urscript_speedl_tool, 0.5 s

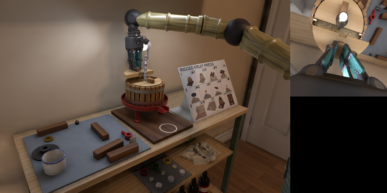R -44 262 1069, 5 100 -7, -79 0 -62, 18. Camera 1274, 1 37 93, 100 -3 0

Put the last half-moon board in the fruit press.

speedl(in_tool([0.002, -0.033, 0.004, 0.00, 0.00, 0.00]), a=5)
rq_move(235)
